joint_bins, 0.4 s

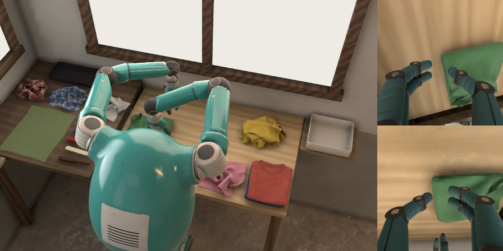R joints 119 22 -96 108 83 -70 23, 360 85 839, 17 0 -99, 0 100 0, 28, tips 0 -23 145, 12 22 146, -12 22 146. L joints 101 41 -80 76 97 -85 44, 531 81 842, -15 0 -99, -97 22 14, 28, tips 0 23 146, 12 -22 147, -12 -22 147. Torso joints 431. Base. Camera -854 -470 2407, 63 21 -75, 30 -95 -2

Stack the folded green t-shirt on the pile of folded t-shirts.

128 128 128 128 128 128 128 56 128 128 128 128 128 128 128 128 128 125 126 132 126 126 126 72 57 128 128 128 128 128 128 128 128 128 128 128 128 128
